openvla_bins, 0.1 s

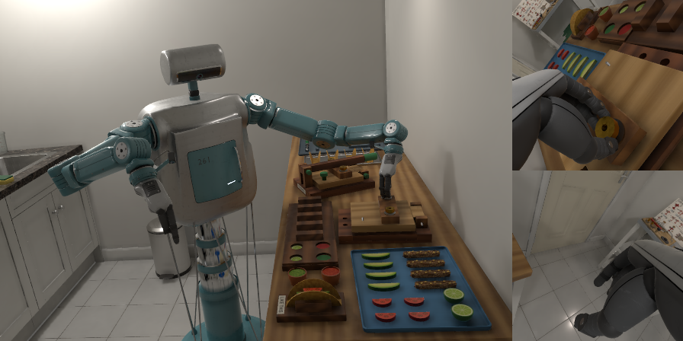R -197 149 1090, 26 89 37, 36 26 -90, 29, tips 15 17 124, 15 77 125, 6 43 74. L 457 79 1603, 11 94 32, 41 -34 84, 21, tips 15 -24 124, 24 -62 126, 6 -58 125. Base. Camera 734, -11 -94 -31

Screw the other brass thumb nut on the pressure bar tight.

128 128 128 128 128 128 75 128 128 128 128 128 128 128 128 128 128 128 128 129 136 131 16 128 128 128 128 128 128 128 128 128 128 128 128
